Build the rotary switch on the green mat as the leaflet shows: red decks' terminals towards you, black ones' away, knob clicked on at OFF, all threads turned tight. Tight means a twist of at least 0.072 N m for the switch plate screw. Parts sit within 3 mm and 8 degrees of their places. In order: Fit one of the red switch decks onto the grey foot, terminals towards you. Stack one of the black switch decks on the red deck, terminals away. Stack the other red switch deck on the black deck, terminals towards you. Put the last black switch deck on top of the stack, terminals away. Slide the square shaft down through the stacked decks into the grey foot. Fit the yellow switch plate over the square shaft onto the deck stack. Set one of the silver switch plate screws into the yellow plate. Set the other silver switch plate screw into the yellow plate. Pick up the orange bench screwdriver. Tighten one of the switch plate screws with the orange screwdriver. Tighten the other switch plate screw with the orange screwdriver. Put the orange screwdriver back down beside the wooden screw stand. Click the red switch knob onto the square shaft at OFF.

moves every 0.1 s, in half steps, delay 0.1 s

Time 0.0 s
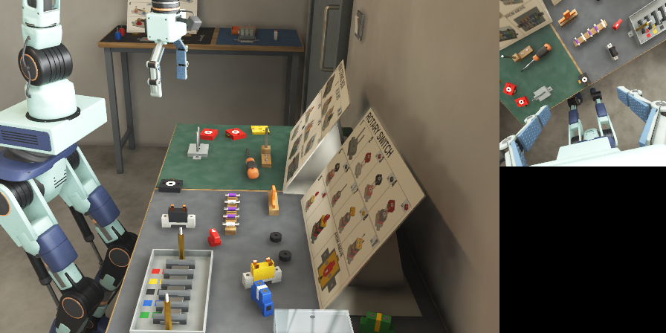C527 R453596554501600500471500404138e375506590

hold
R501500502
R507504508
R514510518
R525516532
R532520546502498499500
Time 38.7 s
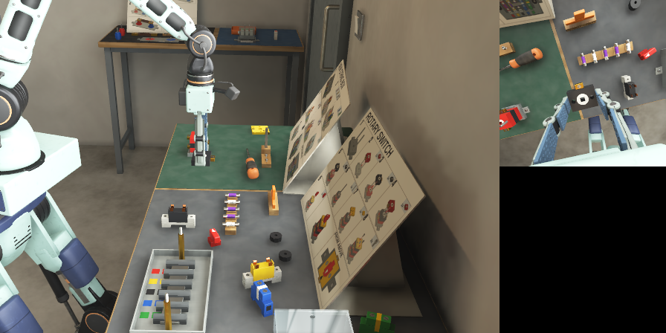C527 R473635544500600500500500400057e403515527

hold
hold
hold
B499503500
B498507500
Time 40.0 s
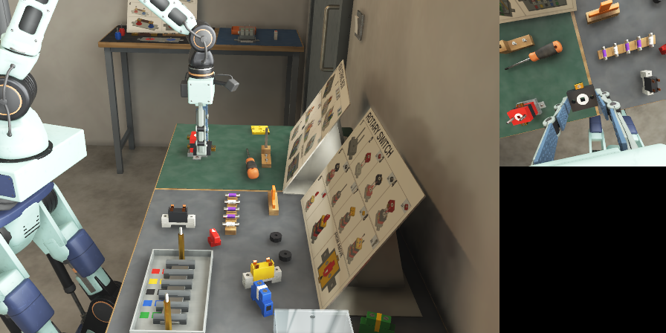C527 R472635563501600501500501400057e402514548

B488536500
B487538500
B487537499
B487537499
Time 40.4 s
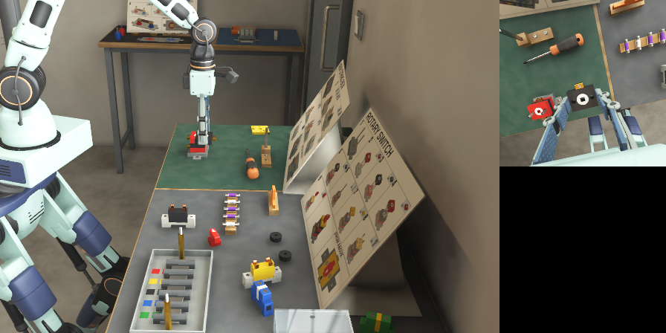C527 R472635578501600500500500400057e402514561

B487536500
B488534500
B489532500
B490529500
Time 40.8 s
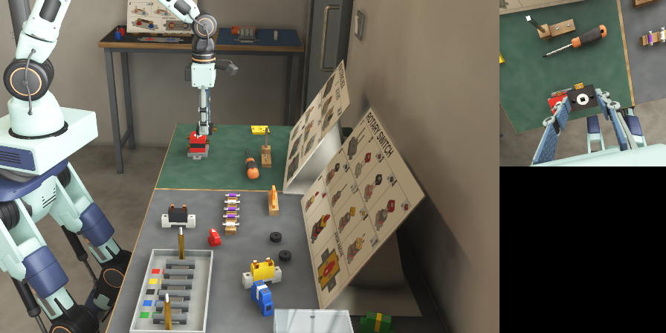C527 R471635595501600500500500400057e401514577

B491526500
B492522500
B494517500
B496513500
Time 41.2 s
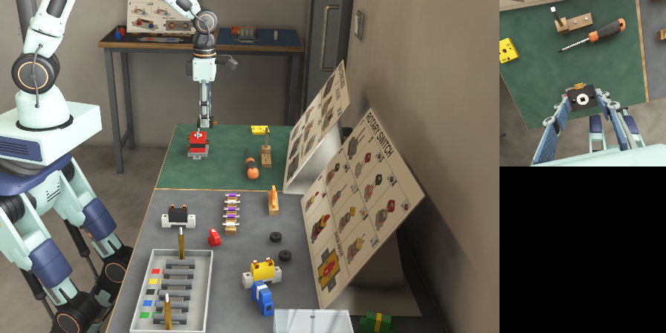C527 R471635608501600500500500400057e401514591

B497509500
hold
hold
hold
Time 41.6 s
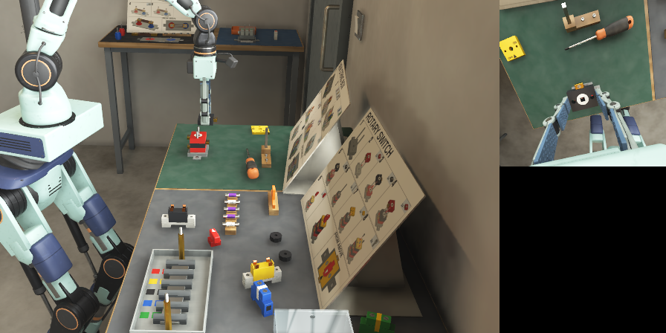C527 R471635611501600500500500400057e401514594

hold
hold
R494504500
R485510501
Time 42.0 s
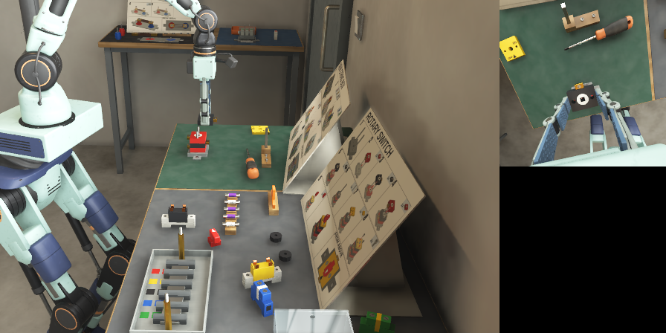C527 R471635611501600500500500400057e401514594

R480514503
R480514505
R482514504
R482514502
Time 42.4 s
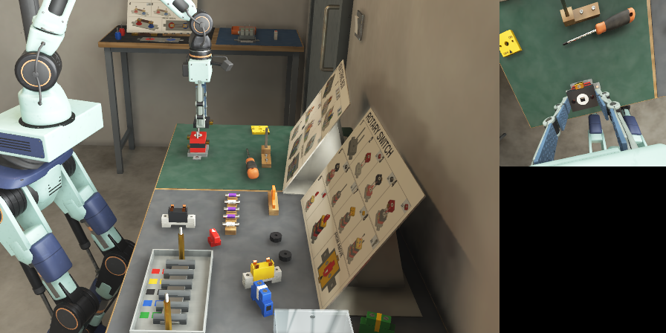C527 R467638612501600500500500400057e399514594

R487516500
R496518499
R500524500
R500526500
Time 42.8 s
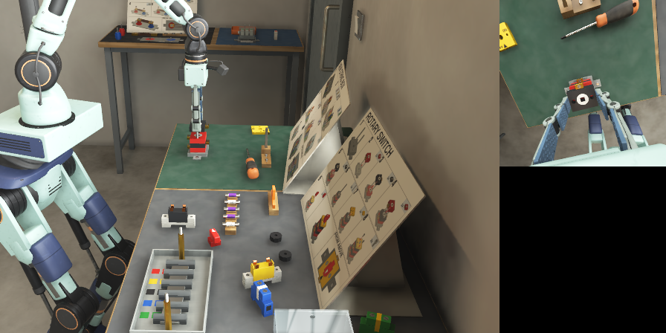C527 R464642612501600500500500400057e400514594

R500524500
R500518500
R500510500
hold
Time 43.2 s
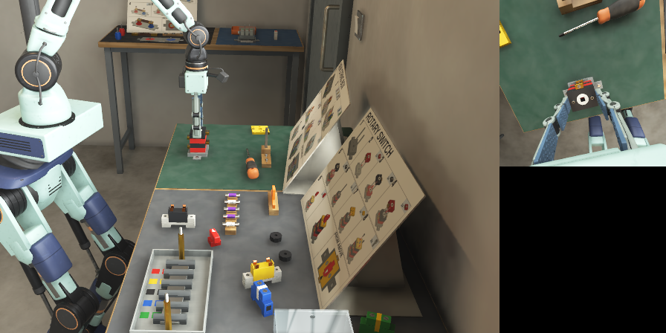C527 R464647612500600500500500400057e403516595

hold
R500502500500500500519
hold
hold
